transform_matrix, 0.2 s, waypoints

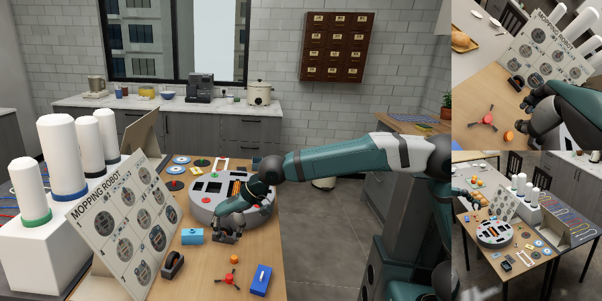R 48 -571 981, -1 5 -100, -3 -100 -5, 22, tips 15 28 124, 24 65 126, 7 66 125. Base. Camera 681 -453 1495, -91 -19 -37, -22 98 2
matrix: 0.999 -0.030 -0.011 0.048 -0.030 -0.999 0.046 -0.571 -0.012 -0.046 -0.999 0.981; gripper: 0.022; thumb: 0.015 0.028 0.124; index: 0.024 0.065 0.126; middle: 0.007 0.066 0.125
base: 0.000 0.000 0.000

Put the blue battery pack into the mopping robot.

matrix: 0.999 -0.030 -0.010 0.048 -0.029 -0.999 0.046 -0.572 -0.012 -0.046 -0.999 0.981; index: 0.024 0.066 0.125
base: 0.033 0.000 -0.008
